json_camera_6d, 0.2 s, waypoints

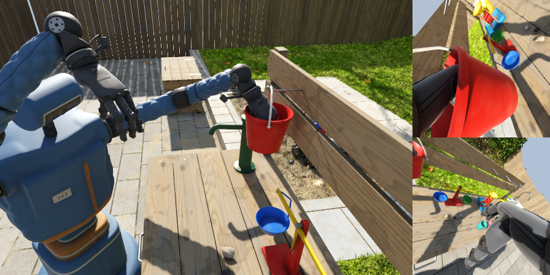R -206 -37 613, 0 84 54, 81 32 -50, 96, tips 17 -13 122, 29 106 123, 6 107 125, -18 107 121. L 213 -17 919, 33 68 66, -45 -50 74, 18, tips 17 -21 107, 26 -65 109, 6 -44 66, -13 -42 59. Camera 1568, 0 -84 -54
{"right": {"position": [-0.206, -0.037, 0.613], "rotation": [0.589, -0.433, 0.682, 0.808, 0.320, -0.495], "gripper": 0.096, "thumb": [0.017, -0.013, 0.122], "index": [0.029, 0.106, 0.123], "middle": [0.006, 0.107, 0.125], "ring": [-0.018, 0.107, 0.121]}, "left": {"position": [0.213, -0.017, 0.919], "rotation": [-0.831, 0.540, -0.134, -0.445, -0.502, 0.742], "gripper": 0.018, "thumb": [0.017, -0.021, 0.107], "index": [0.026, -0.065, 0.109], "middle": [0.006, -0.044, 0.066], "ring": [-0.013, -0.042, 0.059]}}

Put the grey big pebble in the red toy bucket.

{"right": {"position": [-0.206, -0.037, 0.613], "rotation": [0.589, -0.433, 0.682, 0.808, 0.320, -0.495], "gripper": 0.096, "thumb": [0.017, -0.013, 0.122], "index": [0.029, 0.106, 0.124], "middle": [0.006, 0.107, 0.125], "ring": [-0.018, 0.107, 0.121]}, "left": {"position": [0.207, -0.008, 0.922], "rotation": [-0.833, 0.494, -0.249, -0.504, -0.491, 0.710], "gripper": 0.015, "thumb": [0.017, -0.021, 0.107], "index": [0.026, -0.062, 0.107], "middle": [0.006, -0.044, 0.066], "ring": [-0.014, -0.042, 0.059]}}
